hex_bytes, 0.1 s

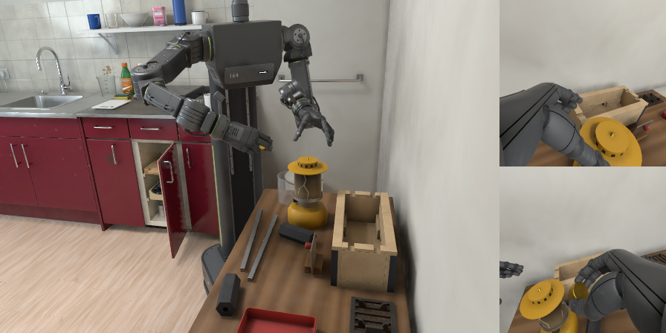R 18 343 1009, 55 62 56, 72 -1 -70, 20, tips 12 25 104, 20 57 105, 5 58 105, -9 36 47, -18 35 43. L 167 378 1138, -26 68 -69, -93 1 36, 81, tips 13 10 103, 18 -90 104, 3 -90 105, -10 -90 103, -24 -88 85. Base. Camera 624, -2 37 93, 100 5 0

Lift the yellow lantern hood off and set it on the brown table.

8018057FF7F87FC7FFEFE800800800800800800800800800800800800800800800800800800800800800000800800800800800800800800800800800800800800800800800800
